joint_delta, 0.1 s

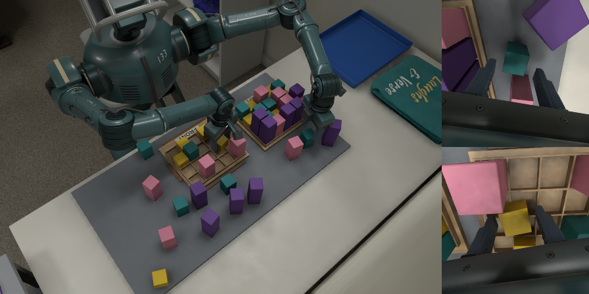R joints 109 -9 -103 88 -70 76 -105, 347 129 61, 0 0 -100, 29 -96 0, 57. L joints 122 60 -124 88 -74 85 -78, 483 391 97, 0 -1 -100, 98 -19 0, 57. Torso joints 247. Base. Camera 900 -227 1075, -45 29 -85, 53 85 1

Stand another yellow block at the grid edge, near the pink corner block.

R501500501500501501500460 B500500500
